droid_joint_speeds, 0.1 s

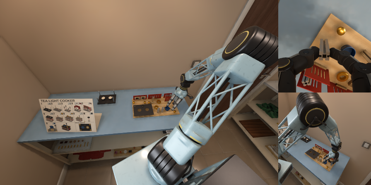R joints 79 39 33 114 -33 38 -122, 417 -466 986, -1 2 -100, -13 99 2, 14, tips 0 -21 175, 30 104 172, 0 17 178, -30 104 172. Torso joints 603. Base. Camera 12 165 1757, 63 -33 -70, -46 -89 0

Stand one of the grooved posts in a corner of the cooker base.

[-0.13, -0.33, 0.16, 0.12, 0.25, 0.15, 0.24, 1.00, 0.000, 0.000, 0.000, 0.000, 0.000, 0.000, 0.000, 0.000, 0.000, 0.000, -0.011, 0.007, 0.000, 0.000, 0.000, 0.00]
